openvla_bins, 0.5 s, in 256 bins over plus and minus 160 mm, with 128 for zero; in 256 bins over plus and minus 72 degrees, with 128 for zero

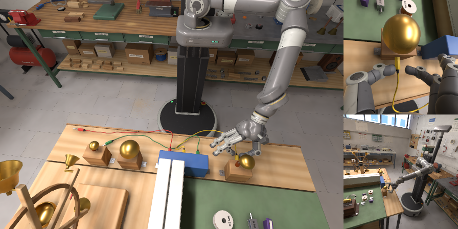R 276 177 729, -35 87 35, -93 -34 -12, 21, tips 0 -24 156, 30 101 173, 0 20 159, -30 102 173. Base. Camera 760, -1 -60 -80

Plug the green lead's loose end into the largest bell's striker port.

69 70 153 126 137 134 42 128 130 128 128 138 121 128 128 128 128 139 120 128 128 128
